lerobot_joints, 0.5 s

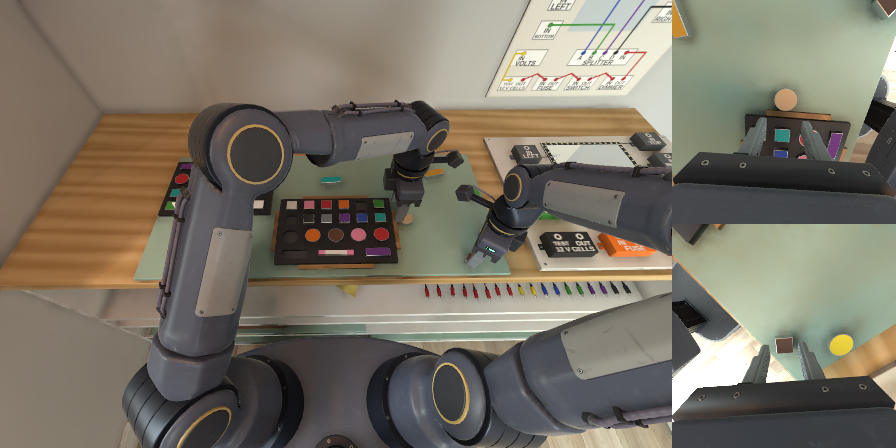R joints 5 6 -10 123 -24 49 -54, 333 -313 45, 0 1 -100, 82 -57 0, 38. L joints -37 58 14 68 -27 72 -32, 447 -152 66, 0 0 -100, -100 0 0, 47. Torso joints 409. Base. Head -1 56. Camera 43 -3 610, 55 -1 -83, -1 -100 0
{"right_j1.pos": 5.0, "right_j2.pos": 6.2, "right_j3.pos": -9.6, "right_j4.pos": 122.6, "right_j5.pos": -24.4, "right_j6.pos": 48.7, "right_j7.pos": -54.2, "right_grip.pos": 35, "left_j1.pos": -36.7, "left_j2.pos": 58.1, "left_j3.pos": 14.2, "left_j4.pos": 68.1, "left_j5.pos": -27.4, "left_j6.pos": 72.1, "left_j7.pos": -31.5, "left_grip.pos": 43, "t1.pos": 409.1, "forward.pos": 0.0, "left.pos": 0.0, "turn_left.pos": 0.0, "pan.pos": -0.8, "tilt.pos": 56.5}

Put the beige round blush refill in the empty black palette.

{"right_j1.pos": 4.9, "right_j2.pos": 6.2, "right_j3.pos": -9.6, "right_j4.pos": 122.7, "right_j5.pos": -24.7, "right_j6.pos": 48.7, "right_j7.pos": -53.9, "right_grip.pos": 35, "left_j1.pos": -38.6, "left_j2.pos": 63.1, "left_j3.pos": 13.9, "left_j4.pos": 64.0, "left_j5.pos": -27.7, "left_j6.pos": 71.2, "left_j7.pos": -30.3, "left_grip.pos": 43, "t1.pos": 409.1, "forward.pos": 0.1, "left.pos": 0.0, "turn_left.pos": 0.0, "pan.pos": -0.7, "tilt.pos": 56.4}
